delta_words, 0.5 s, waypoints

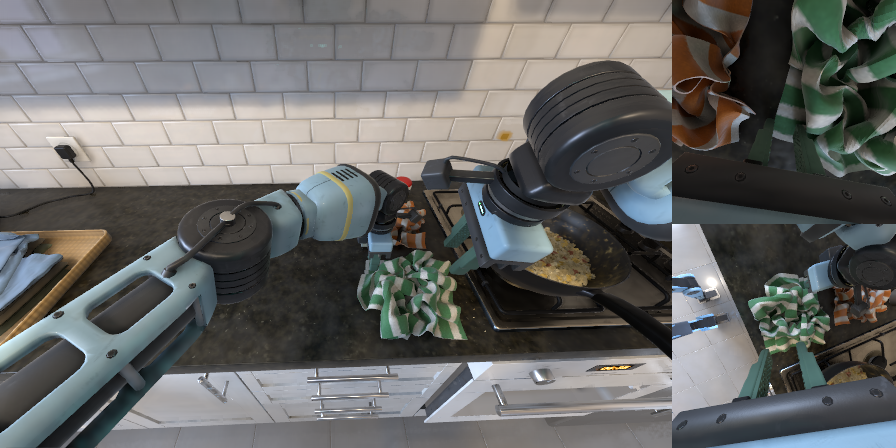R 176 271 237, -7 97 25, 6 -25 97, 33. L 94 486 403, -1 100 -1, 0 -1 -100, 26. Base. Head 0 42. Camera 1410, 0 67 74, 100 0 0

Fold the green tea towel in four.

R down 1 away 1 tipaway 0 L down 12 tipaway 0 open 1 B500500500
